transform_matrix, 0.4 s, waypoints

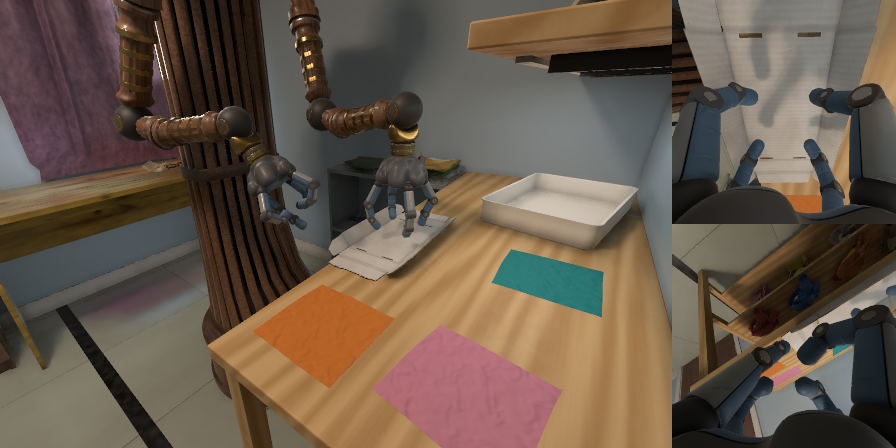R 472 -178 882, 54 17 -82, 78 25 57, 15, tips 0 0 179, 34 0 132, 0 35 132, -34 0 132. L 621 37 848, 0 0 -100, 68 73 0, 101, tips 0 60 179, 60 -1 179, 0 -60 179, -60 0 179. Base. Camera 1010 -642 1178, -62 68 -40, 75 66 -4
right matrix: -0.304 0.783 0.543 0.472 0.953 0.251 0.173 -0.178 -0.001 0.569 -0.822 0.882; gripper: 0.015; thumb: 0.000 0.000 0.179; index: 0.034 0.000 0.132; middle: 0.000 0.035 0.132; ring: -0.034 0.000 0.132
left matrix: -0.731 0.682 0.001 0.621 0.682 0.731 -0.001 0.037 -0.001 0.000 -1.000 0.848; gripper: 0.101; thumb: 0.000 0.060 0.179; index: 0.060 -0.001 0.179; middle: 0.000 -0.060 0.179; ring: -0.060 0.000 0.179
base: 0.000 0.000 0.000

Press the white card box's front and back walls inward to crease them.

right matrix: -0.304 0.783 0.543 0.472 0.953 0.251 0.172 -0.178 -0.001 0.569 -0.822 0.881; thumb: 0.000 -0.001 0.179
left matrix: -0.590 0.808 0.001 0.619 0.808 0.590 0.000 0.035 -0.001 0.001 -1.000 0.868; index: 0.060 0.000 0.179
